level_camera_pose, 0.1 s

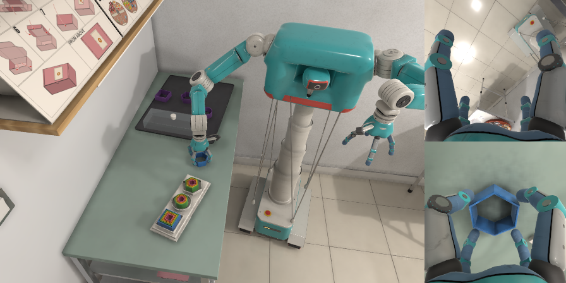R -49 1045 973, 0 100 -1, -50 -1 -87, 77, tips 0 -45 123, 45 0 123, 0 45 123, -45 0 123. L 529 707 709, 0 100 0, -95 0 33, 126, tips 0 73 123, 73 0 123, 0 -73 123, -73 0 123. Base. Camera 1929, 1 69 72, 100 -1 0
R488761493500600499450499413077t500500500i500500500m500500500r500500500 L632677427500600500405500533126t500500500i500500500m500500500r500500500 B500500500

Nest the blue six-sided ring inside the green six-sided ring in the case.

R488763493500600499450499413078
